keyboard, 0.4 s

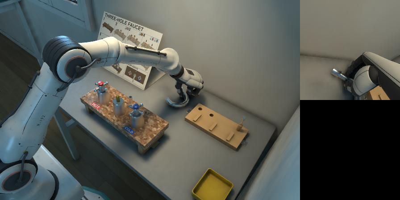R 176 755 814, -3 100 8, 96 0 28, 16, tips 22 46 176, 33 83 178, 9 84 177, -14 57 87, -30 57 78. Base. Camera 777, 0 70 71, 100 1 0

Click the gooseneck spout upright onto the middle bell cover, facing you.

> a1 r9 x15 ring 0 1 -4 little -1 2 -4
